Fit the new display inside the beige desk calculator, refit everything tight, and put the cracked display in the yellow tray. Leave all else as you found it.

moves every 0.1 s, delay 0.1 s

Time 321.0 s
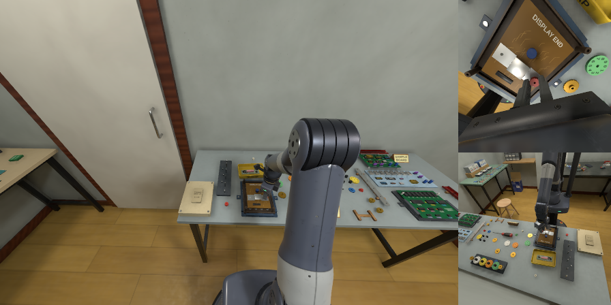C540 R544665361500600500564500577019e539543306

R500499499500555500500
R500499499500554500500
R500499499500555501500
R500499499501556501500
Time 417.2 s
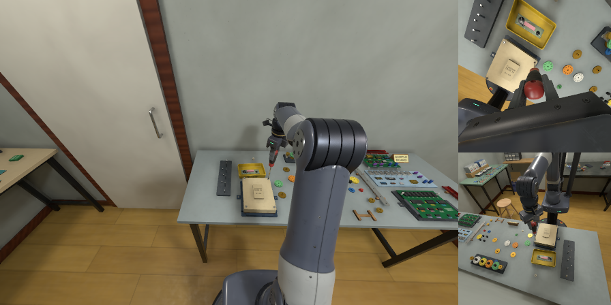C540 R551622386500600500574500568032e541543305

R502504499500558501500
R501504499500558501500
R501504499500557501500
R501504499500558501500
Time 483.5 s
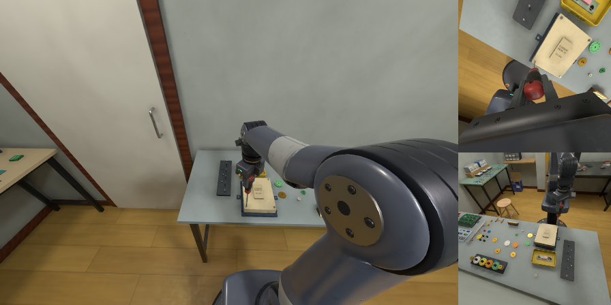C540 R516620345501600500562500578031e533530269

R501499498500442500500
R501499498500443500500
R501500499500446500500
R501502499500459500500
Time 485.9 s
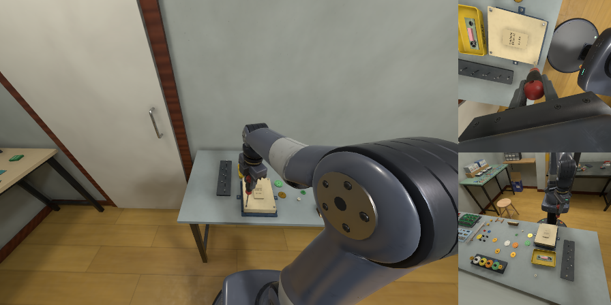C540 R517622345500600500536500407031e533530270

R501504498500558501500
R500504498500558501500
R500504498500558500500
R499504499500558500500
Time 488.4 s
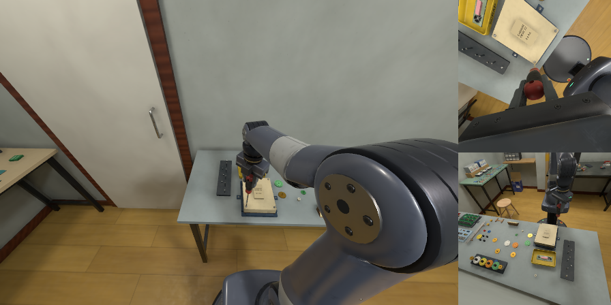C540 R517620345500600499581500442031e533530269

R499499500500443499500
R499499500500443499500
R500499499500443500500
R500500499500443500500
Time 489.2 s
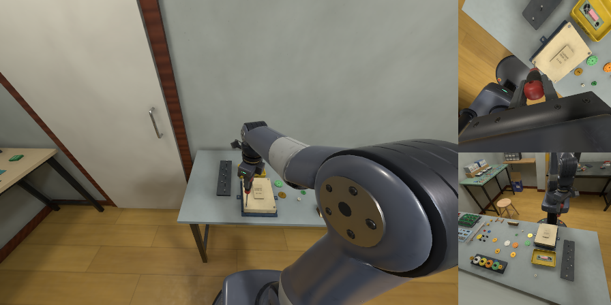C540 R516620345500600500544500590031e533529269

R501500499500443500500
R501500499500445500500
R501501499500458500500
R501503499500474500500
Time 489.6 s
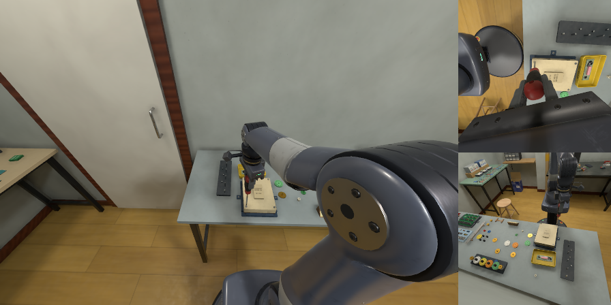C540 R517620345500600501464499593031e533529268

R501506499500490500500
R500508499500505500500
R500505500500527500500
R500504501500547500500
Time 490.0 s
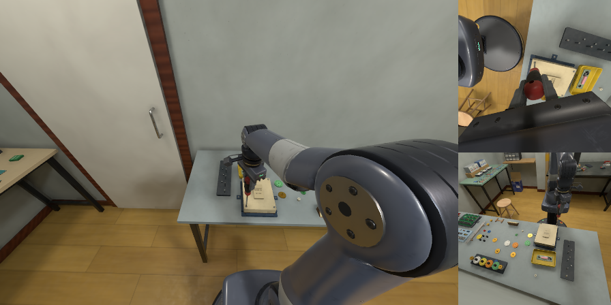C540 R516622345500600501459499591031e533529269

R500504501500556500500
R501504501500558500500
R501504501500558501500
R501504501500558501500
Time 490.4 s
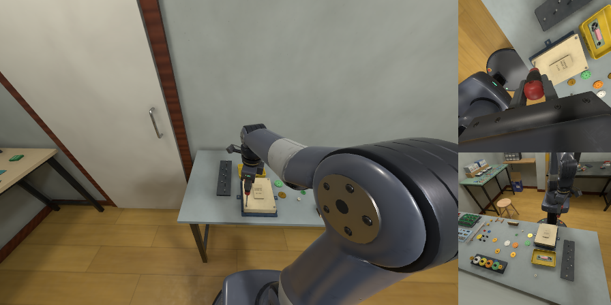C540 R516622345500600500539500592031e533530270

R501504501500557500500
R501504500500557500500
R502504500500558501500
R502504500500558501500
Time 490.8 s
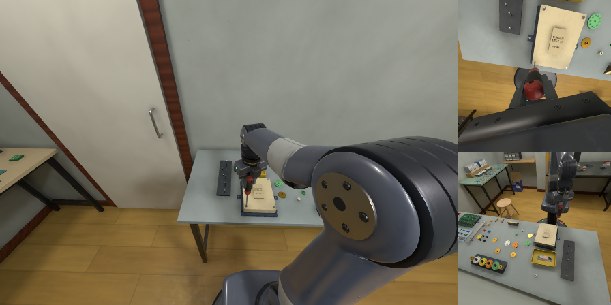C540 R517622346501600500595499531031e532530270

R502504500500558501500
R502504499500558500500
R502504499500558500500
R502504499500558501500
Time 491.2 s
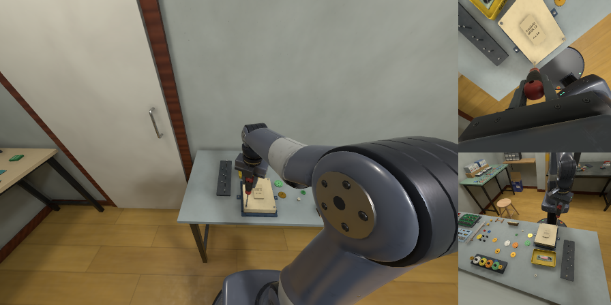C540 R517622346500600500585500448031e533530270

R502504499500559501500
R501504498500558500500
R500504498500558500500
R500504498500558500500
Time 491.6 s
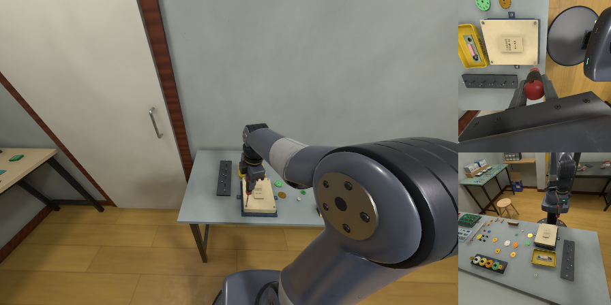C540 R518622345500600500515500401031e533530270

R501504499500557501500
R501504499500558501500
R500504499500558500500
R499504498500554500500
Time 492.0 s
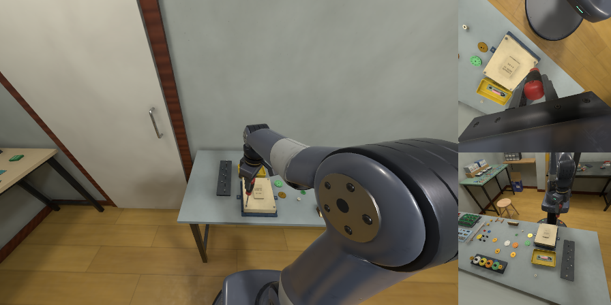C540 R518622345499600500434499425031e533530270

R500504499501534500500
R500504499500513500500
hold
hold
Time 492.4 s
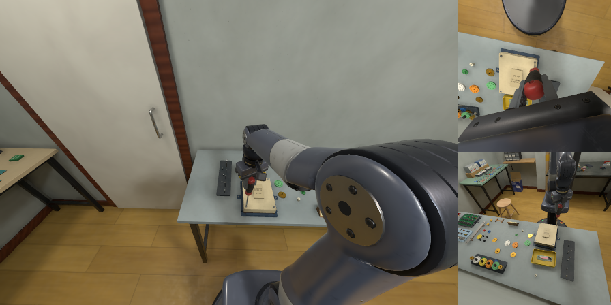C540 R517622345500600500410500457031e533529269

R501499500500495500500
R501494500500489500500
R501493500500482500500
R501496500500474500500
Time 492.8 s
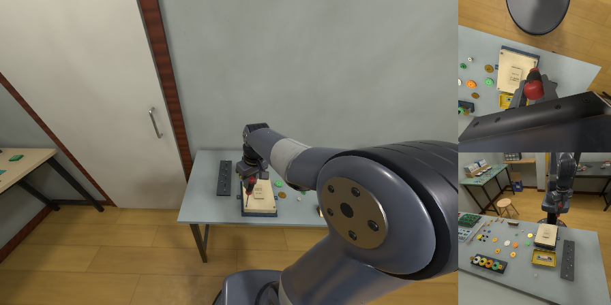C540 R518620344500600500416500446031e533529268

R501498500500461500500
R500499501500449500500
R500500501500444499500
R501500501500443499500
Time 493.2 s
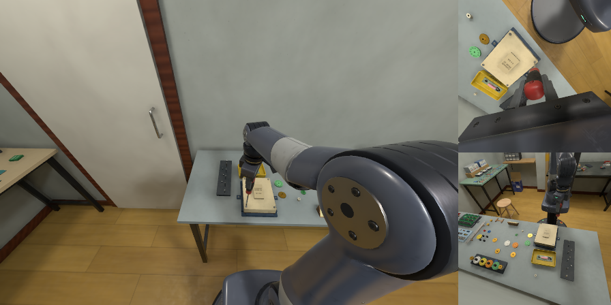C540 R518620345500600500465500406031e533529268

R501499501500443500500
R500499500499443500500
R499500500499443500500
R499500501500442500500
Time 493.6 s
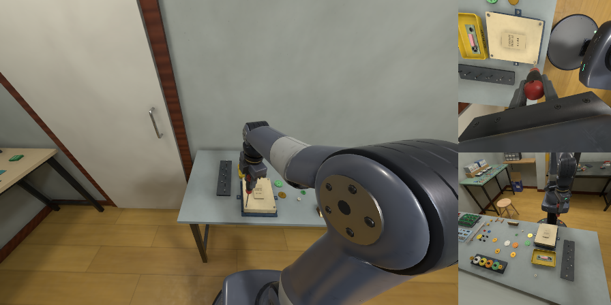C540 R517620345500600499549499413031e533530269

R500499501500442500500
R500499500500443500500
R500500499500443500500
R499500499500442499500
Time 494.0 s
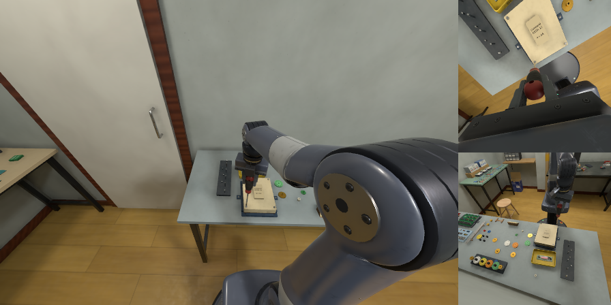C540 R517620345500600499598500481031e533530270

R499499499500443499500
R500499499500443500500
R500499499500443500500
R500499499500443500500
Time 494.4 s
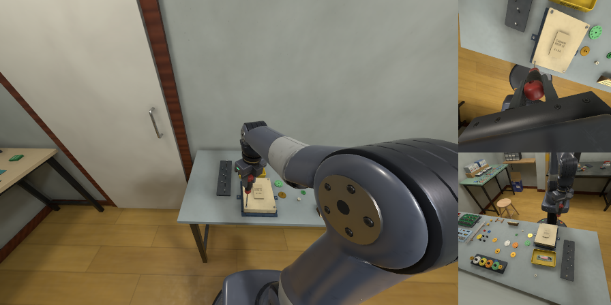C540 R517620345500600500577500564031e533530269

R500500499500444500500
R501500498500443500500
R501499498500442499500
R501500498500446499500
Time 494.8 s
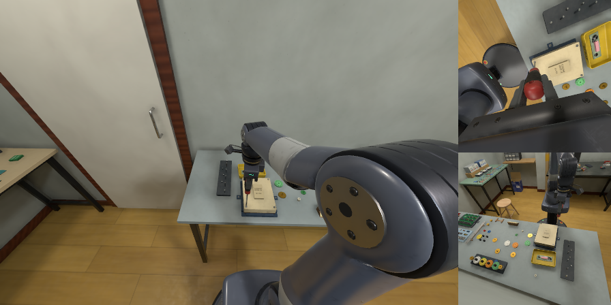C540 R516620345500600500501500600031e533529269

R501502499500459500500
R501503499500474500500
R501506499500490500500
R501508500500505500500
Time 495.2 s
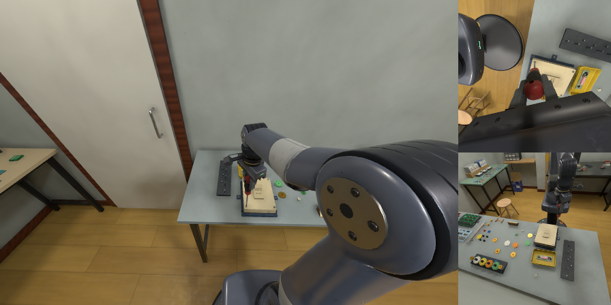C540 R517621344500600500450500587031e533529268

R500505501500527500500
R500504501500547500500
R500504501500556501500
R501504501500558501500
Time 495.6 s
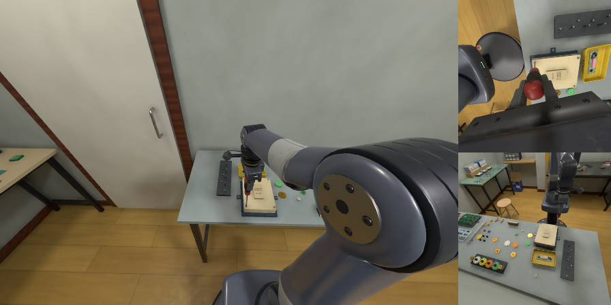C540 R516622345500600500496500600031e533530270

R501504501500558501500
R501504501500558500500
R501504500500558500500
R502504500500558500500
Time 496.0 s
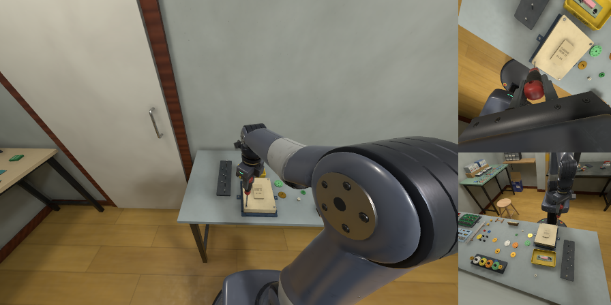C540 R516622345501600500574500568031e532530270

R502504500500558501500
R502504500500558501500
R502504500500558500500
R502504499500558500500
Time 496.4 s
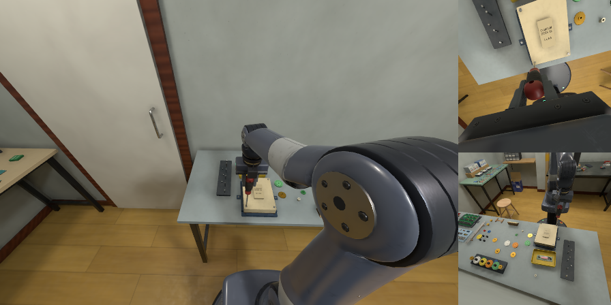C540 R517622346500600500599500488031e533530270

R502504499500558501500
R502504499500558501500
R501504499500558500500
R501504498500558500500
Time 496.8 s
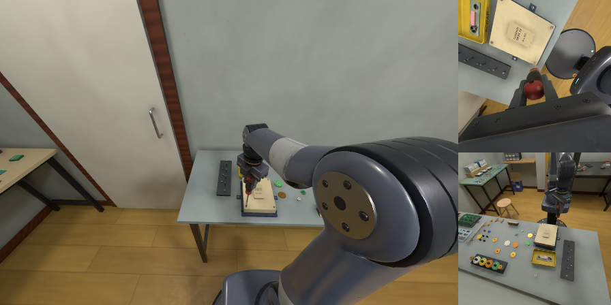C540 R518622346500600500555500417031e533530270

R501504498500558500500
R501504498500558501500
R500504499500558500500
R500504499500558500500
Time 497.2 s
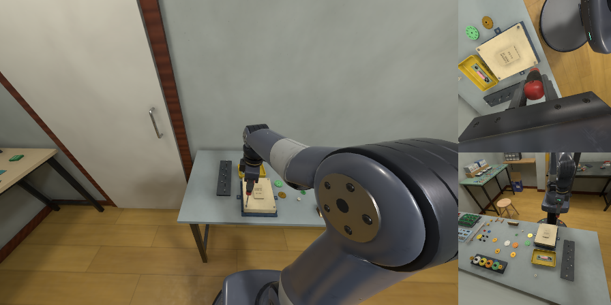C540 R518622345499600500472500404031e533530270

R500504499500558500500
R500504498501554501500
R500504499500534500500
hold
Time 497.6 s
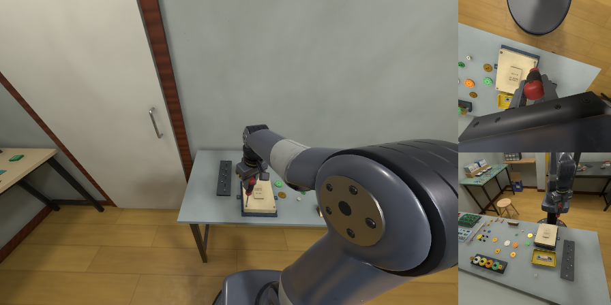C540 R517622344500600501412500453031e533529269

R500504500500502500500
hold
R501503500
R501498500500496500500
